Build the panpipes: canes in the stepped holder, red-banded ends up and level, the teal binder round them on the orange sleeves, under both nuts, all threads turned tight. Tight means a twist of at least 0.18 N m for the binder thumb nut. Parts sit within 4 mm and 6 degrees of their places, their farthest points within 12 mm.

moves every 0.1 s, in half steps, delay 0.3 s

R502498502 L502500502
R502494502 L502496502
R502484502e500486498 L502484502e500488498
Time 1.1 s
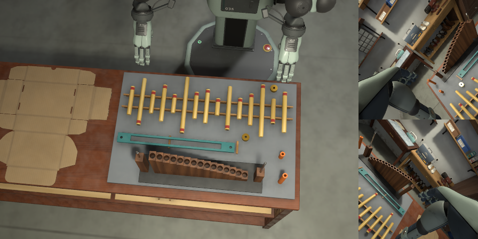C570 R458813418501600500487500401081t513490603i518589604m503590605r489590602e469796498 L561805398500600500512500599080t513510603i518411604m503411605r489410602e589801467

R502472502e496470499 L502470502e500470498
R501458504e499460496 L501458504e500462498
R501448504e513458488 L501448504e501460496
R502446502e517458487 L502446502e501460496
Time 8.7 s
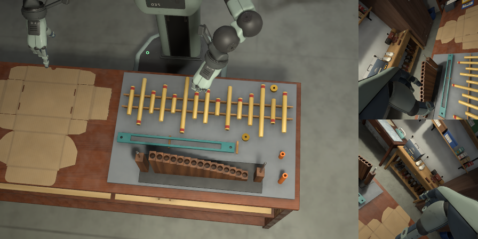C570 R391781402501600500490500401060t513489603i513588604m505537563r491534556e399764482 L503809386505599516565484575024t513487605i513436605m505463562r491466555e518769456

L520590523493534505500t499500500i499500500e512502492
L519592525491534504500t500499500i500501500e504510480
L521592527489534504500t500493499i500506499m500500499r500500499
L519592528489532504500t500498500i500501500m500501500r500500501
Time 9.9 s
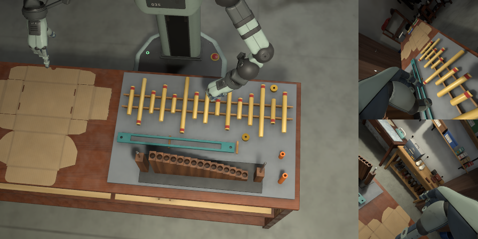C570 R391781402501600500490500401060t513489603i513588604m505537563r491534556e399764482 L515870401501600491599500512017t513482605i513440605m505464563r491466556e520776445

L508580522484518499500
L503562513490510498500
L501542506
L500518502
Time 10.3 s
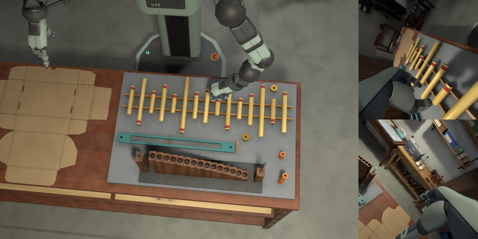C570 R391781402501600500490500401060t513489603i513588604m505537563r491534556e399764482 L517891406498597477600501493018t513482604i513440605m505464563r491466556e523787435

hold
L500498502
hold
hold
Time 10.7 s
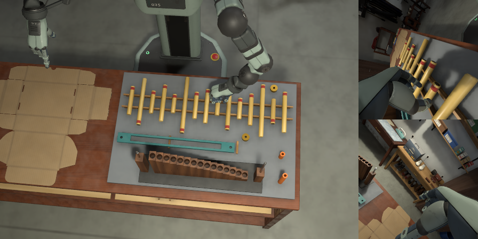C570 R391781402501600500490500401060t513489603i513588604m505537563r491534556e399764482 L518899407498597474600500490018t513482604i513440605m505464563r491466556e525794430

hold
L502498502
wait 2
L496512501500502502500
L494526501
L496532501
L500528502t500498500
L500516502t500495500i500504500
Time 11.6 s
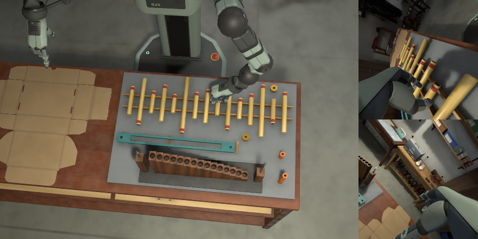C570 R391781402501600500490500401060t513489603i513588604m505537563r491534556e399764482 L517899407497597474599500490018t513482604i513440605m505464563r491466556e525795430

Lt500495500
Lt500495500
Lt500496500i500504500
L502498502t500496500i500504500
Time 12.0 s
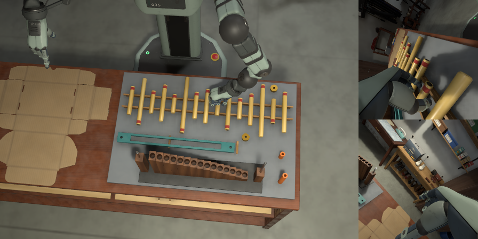C570 R391781402501600500490500401060t513489603i513588604m505537563r491534556e399764482 L517905407497597474599500489016t513480604i513440605m505464563r491466556e526800427

Lt500496500i500504500
Lt500496500i500504500
Lt500499500i500501500
Lt500495498i500505498m500500499r500500499
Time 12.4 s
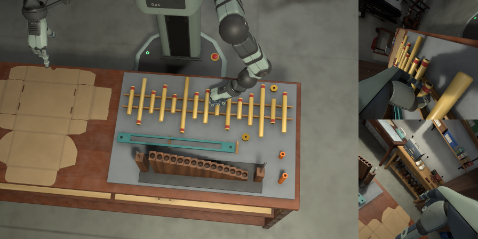C570 R391781402501600500490500401060t513489603i513588604m505537563r491534556e399764482 L517905407497597474599500489008t513475604i513445605m505464563r491466556e526800427

Lt501491497i501509497m500500497r500500497
hold
L500496502m500500497
L500478502m500500497r500500498
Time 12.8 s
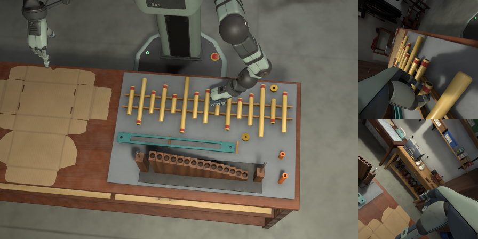C570 R391781402501600500490500401060t513489603i513588604m505537563r491534556e399764482 L517905407497597474599500490005t513473604i513447605m505463562r491466555e526800427

L498460500502498500500r500500498
L489452492507486508500m500500497r500500498
L481452484513474517500
L471450471519464526500m500500497r500500498
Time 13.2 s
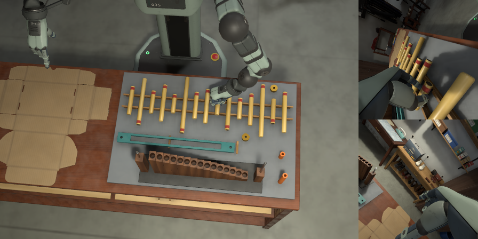C570 R391781402501600500490500401060t513489603i513588604m505537563r491534556e399764482 L517902407497597474599500490005t513473604i513447605m505463558r491466552e526798428

L463448462524458532500
L456446456526456534500e519490508
L453444453524456534500m500499498r500499498
L451444451525456536500
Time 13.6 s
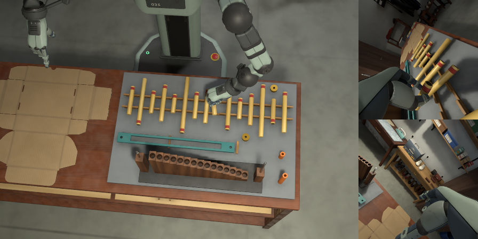C570 R391781402501600500490500401060t513489603i513588604m505537563r491534556e399764482 L511892402487598484598515512005t513473604i513447605m505463555r491466550e529792432

L451444451527458536500
L452444449527458536500
L452444449527460536500t500492498r500499499
L452442449527460538500
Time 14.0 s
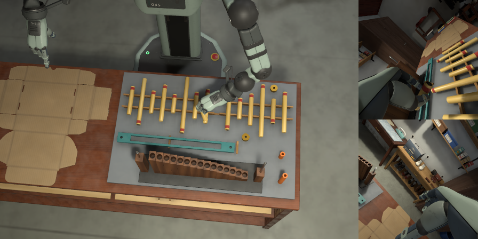C570 R391781402501600500490500401060t513489603i513588604m505537563r491534556e399764482 L500880392465594495582533548005t513473604i513447605m505462553r491465548e533790434

L452442449529460539500
L453444449529462539500
L455446450529464539500
L456448448529464539500
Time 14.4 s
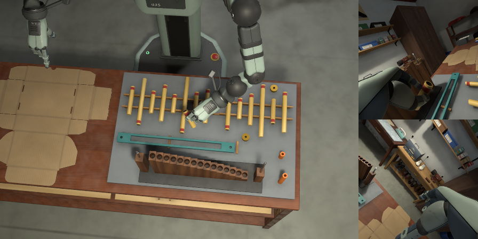C570 R391781402501600500490500401060t513489603i513588604m505537563r491534556e399764482 L489867380441581499552539576005t513473604i513447605m505462553r491464547e535788435

L455448450528464541500
L457450452528464541500
L461454453528464541500
L463462453526464542500
